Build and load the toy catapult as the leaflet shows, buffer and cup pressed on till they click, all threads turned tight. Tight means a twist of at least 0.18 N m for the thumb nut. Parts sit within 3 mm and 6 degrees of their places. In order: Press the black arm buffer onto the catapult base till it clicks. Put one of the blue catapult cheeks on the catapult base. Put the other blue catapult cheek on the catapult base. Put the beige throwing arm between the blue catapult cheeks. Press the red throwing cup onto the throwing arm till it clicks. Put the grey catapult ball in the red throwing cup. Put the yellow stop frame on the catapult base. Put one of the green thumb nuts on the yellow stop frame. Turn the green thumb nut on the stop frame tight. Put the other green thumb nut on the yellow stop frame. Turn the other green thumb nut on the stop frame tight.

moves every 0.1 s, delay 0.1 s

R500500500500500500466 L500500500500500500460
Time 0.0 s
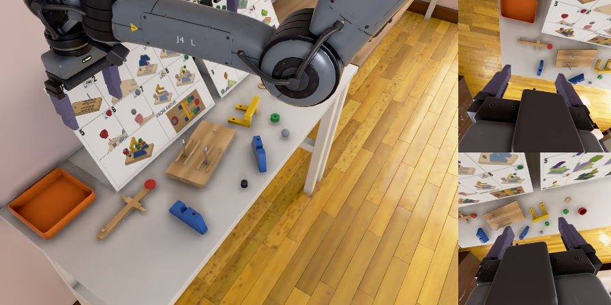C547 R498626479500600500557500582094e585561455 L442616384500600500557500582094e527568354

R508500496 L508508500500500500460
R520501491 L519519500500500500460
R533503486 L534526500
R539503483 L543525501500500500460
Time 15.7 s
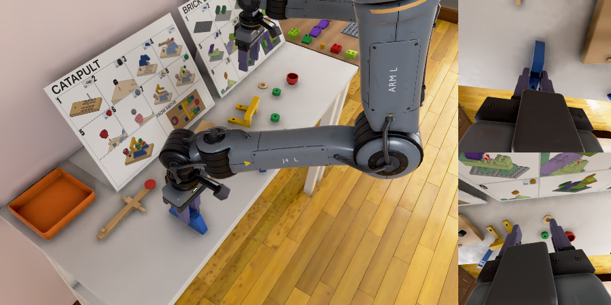C547 R519673504500600500549500587060e602610470 L481689375500600500560500580024e565607356

hold
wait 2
L501486503500503500500
L502471508500507500500
L504467518500516500500
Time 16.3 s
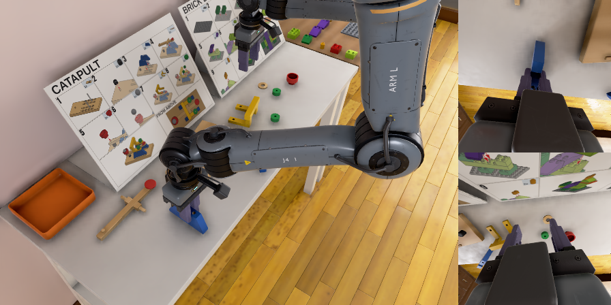C547 R519673504500600500549500587060e602610470 L481687376500600500562500579018e566607356

L505468530500525500500
L507470537500530499500
L508473539500533499500
L508478542501536500500
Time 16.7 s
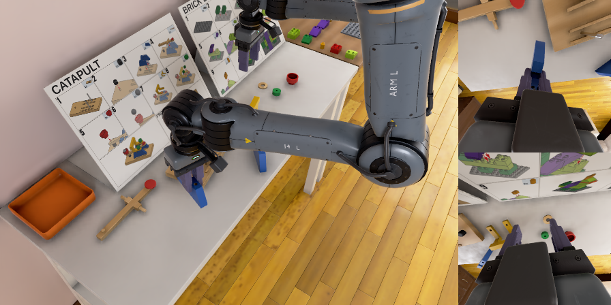C547 R519673504500600500549500587060e602610470 L484672388500600499585501553018e566606351

L509483545501537500500
L509491546500538499500
L509498545500538499500
L508501539501533500500
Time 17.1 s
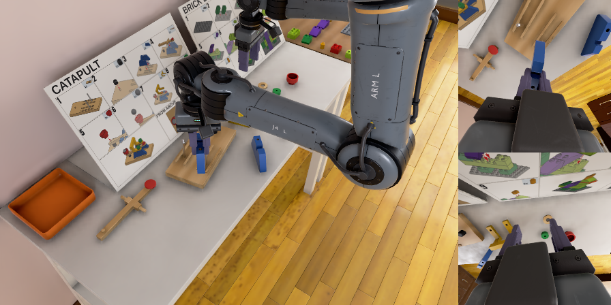C547 R519673504500600500549500587060e602610470 L488665407500600499600500498018e559608353

L506503530501525500500
L503502516500514500500
L501500505
hold
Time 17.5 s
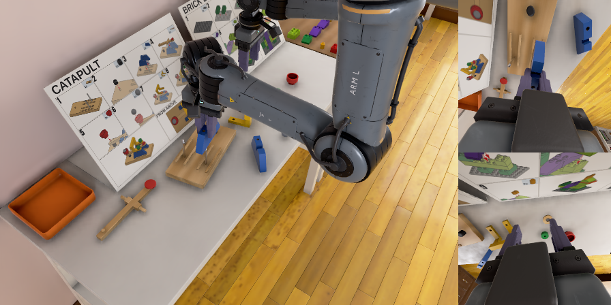C547 R519673504500600500549500587060e602610470 L490666421500600500592500461018e552609357

hold
L500504500
L500509500
L500511499
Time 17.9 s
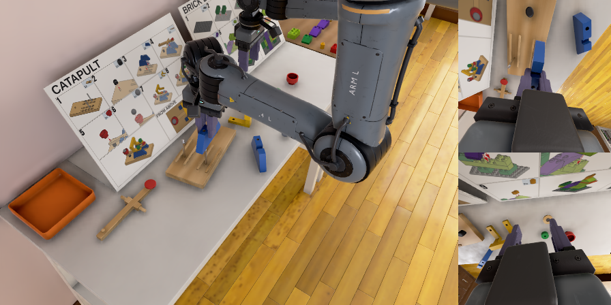C547 R519673504500600500549500587060e602610470 L490666421500600500592500460018e552609356

L500513499
L501519500501500500500
L501525500501500501500
L501525499
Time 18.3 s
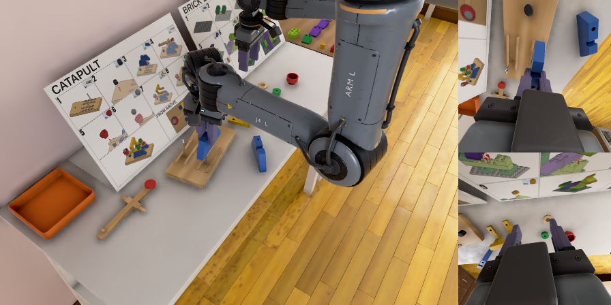C547 R519673504500600500549500587060e602610470 L490673420500600500592500461018e550609354

L500521499
L501516500
L501512499
L501506499
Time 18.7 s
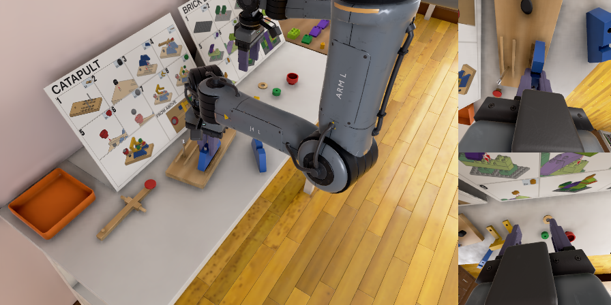C547 R519673504500600500549500587060e602610470 L490683420499600501592501461018e545609351

hold
hold
L501501499500500500517
hold
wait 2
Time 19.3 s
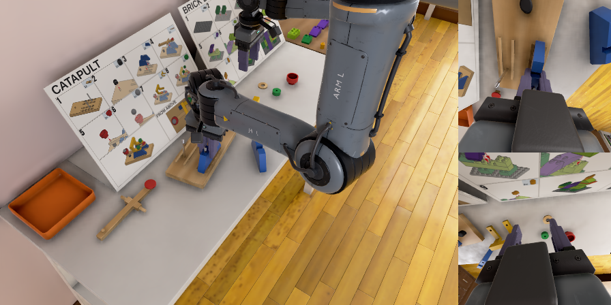C547 R519673504500600500549500587060e602610470 L490684420498600501592502461018e545609351

hold
hold
hold
hold
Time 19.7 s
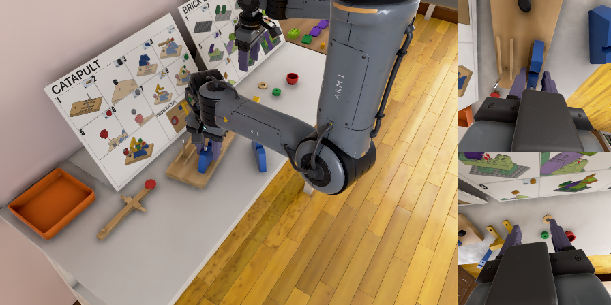C547 R519673504500600500549500587060e602610470 L491685420499600500592501461035e545609351

L500492501
L501478502500499500500
L508473508500492500506
L520478518500482499500
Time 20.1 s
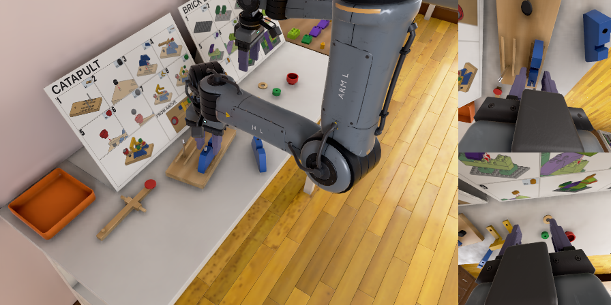C547 R519673504500600500549500587060e602610470 L491678421498600501593502463035e547609351

L532489522500478499500
L540500517500477499500
L544507509499479499500
L545510504500482499500
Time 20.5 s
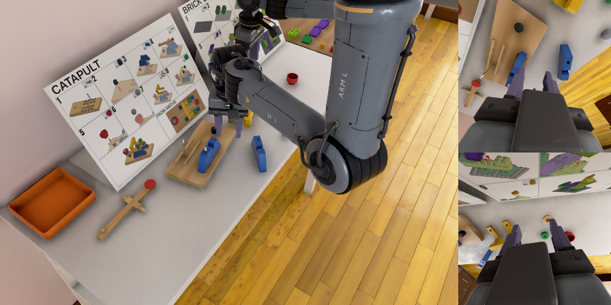C547 R519673504500600500549500587060e602610470 L504674429499600501600501491041e549609350

L541510501500485500500
L534509500500489500500
L522506500500493500500
L509502501
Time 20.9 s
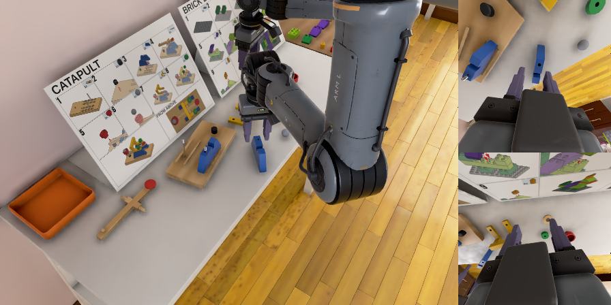C547 R519673504500600500549500587060e602610470 L523679429500600500599501516041e547608344

L501500501
L500500500500500499500
hold
hold
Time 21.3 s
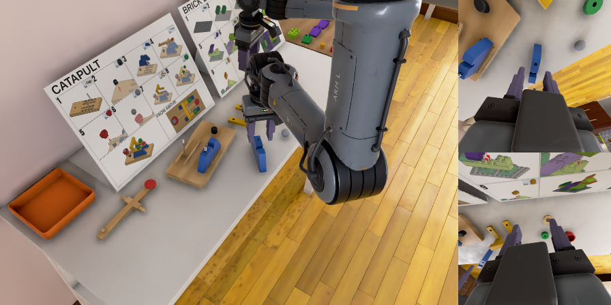C547 R519673504500600500549500587060e602610470 L524679430500600500598500518041e547608344

L499510501
L499520502
L499522501
L500519500501501500460
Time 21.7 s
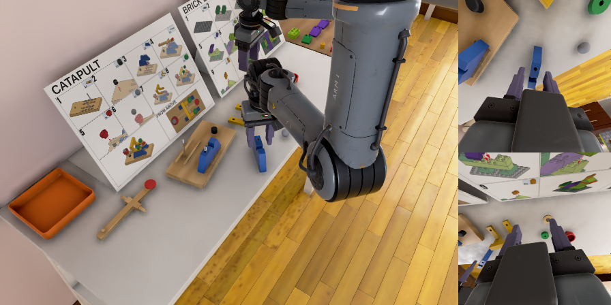C547 R519673504500600500549500587060e602610470 L524685430500600500598500518041e547608345

L500512499
L500504499500500500500
hold
hold
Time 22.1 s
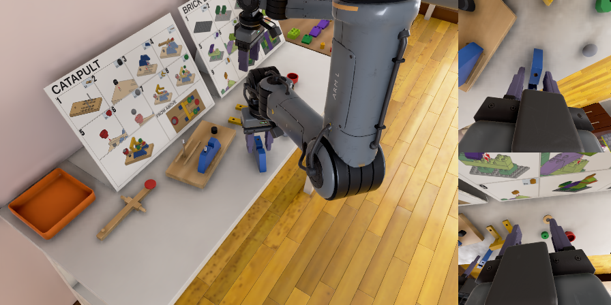C547 R519673504500600500549500587060e602610470 L524689430500600500599500517035e547608346

hold
hold
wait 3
L497485499500494500500
L494471497500486500500
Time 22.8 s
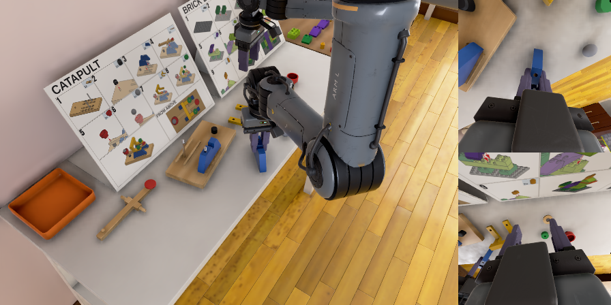C547 R519673504500600500549500587060e602610470 L524689430500600500599500517018e547609346

L489470495500474500500
L484474493499463500500
L482477493499459500500
L480480493500459500500
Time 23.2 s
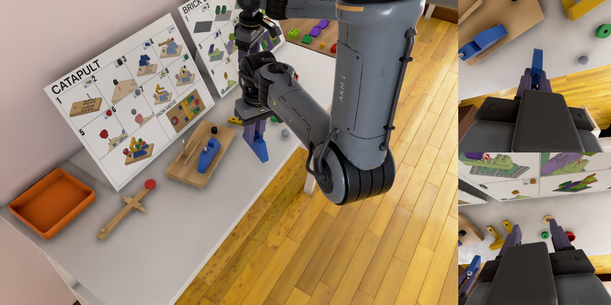C547 R519673504500600500549500587060e602610469 L519677428500600500585500553018e550608344

L478483493500459500500
L478485495499459500500
L476487497499459500500
L474489498500459500500
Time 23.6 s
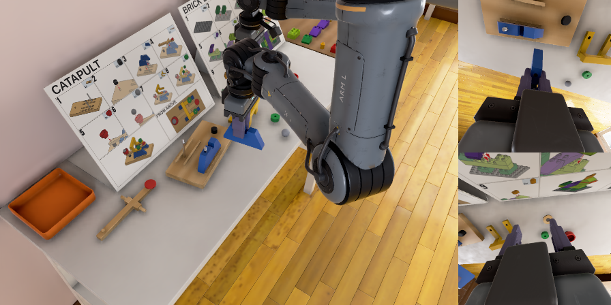C547 R519673504500600500549500587060e602610470 L510669425501600500535500594018e548608344

L472492499500459501500
L470495500499459500500
L467497502499459500500
L465500504500459500500
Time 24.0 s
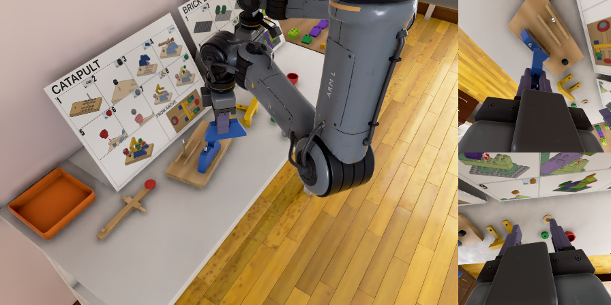C547 R519673504500600500549500587060e602610470 L499665424500600500480500598018e543609349

L464502504500459500500
L466502505500461500500
L470501505500467501500
L477500503499475501500
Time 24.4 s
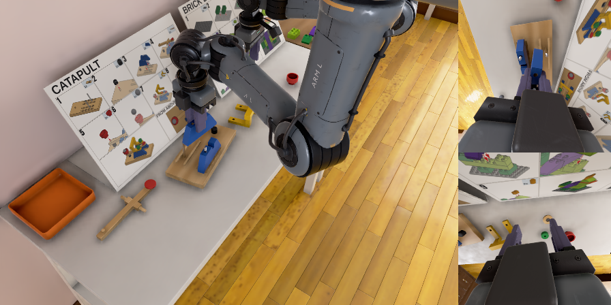C547 R519673504500600500549500587060e602610470 L482666426501600500420500560018e536610360

L488500501499486500500
L497500500500496500500
hold
hold
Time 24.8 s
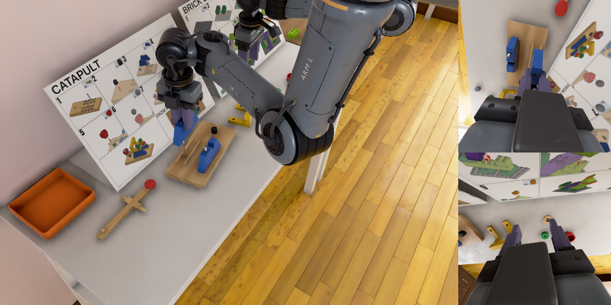C547 R519673504500600500549500587060e602610470 L475666427500600500408500539018e532610365

L499505499
L499509499
L501511500
L500513500500500501500
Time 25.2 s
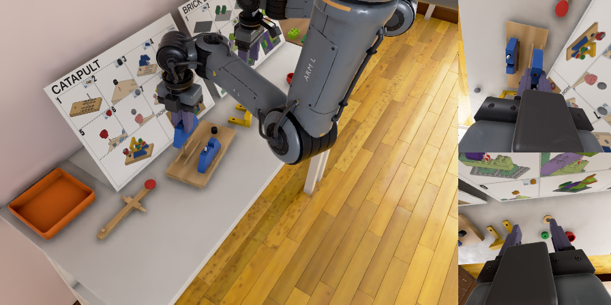C547 R519673504500600500549500587060e602610470 L475668426500600500408500540018e534610366

L500519500
L501525500500500501500
L501525500
L501521500
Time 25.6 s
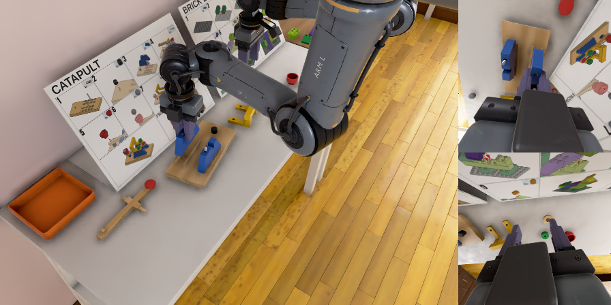C547 R519673504500600500549500587060e602610470 L476676426500600500408500539018e540610372

L500516499
L501512499
L501506500
hold
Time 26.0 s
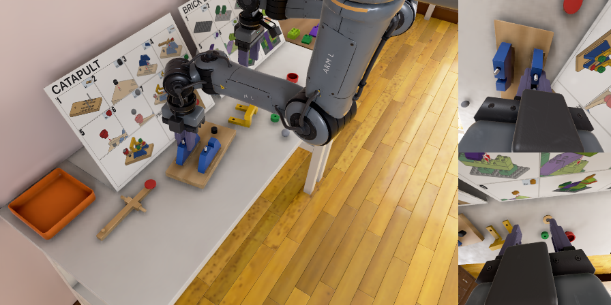C547 R519673504500600500549500587060e602610470 L476684426499600500408499540018e544609377

hold
L501501500500500500517
hold
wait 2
L500500500
